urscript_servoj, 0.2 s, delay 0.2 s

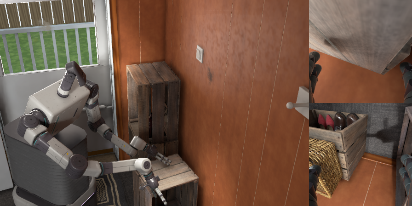R joints 89 3 -92 61 35 -62 -69, 824 41 460, 48 1 -87, -70 61 -38, 126, tips 0 -75 146, 12 74 147, -12 74 147. L joints 17 17 -13 102 -32 -52 -4, 672 395 452, 70 39 -59, -65 68 -33, 126, tips 0 75 145, 12 -74 147, -12 -74 147. Torso joints 20. Camera 1556 -1347 1947, -43 77 -48, 87 49 0
servoj([1.5569, 0.0489, -1.6027, 1.0659, 0.6196, -1.0786, -1.1999]) # right
rq_move(0) # right
set_thumb([0.000, -0.075, 0.146]) # right
set_index([0.012, 0.074, 0.147]) # right
set_middle([-0.012, 0.074, 0.147]) # right
servoj([0.2963, 0.2952, -0.2194, 1.7829, -0.5611, -0.9112, -0.0681]) # left
rq_move(0) # left
set_thumb([0.000, 0.075, 0.145]) # left
set_index([0.012, -0.074, 0.147]) # left
set_middle([-0.012, -0.074, 0.147]) # left
set_torso([0.020])

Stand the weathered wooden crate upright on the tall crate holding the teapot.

servoj([1.5288, 0.0492, -1.6125, 1.0576, 0.5953, -1.0639, -1.1791]) # right
servoj([0.3098, 0.2928, -0.2251, 1.7379, -0.5487, -0.8770, -0.0602]) # left
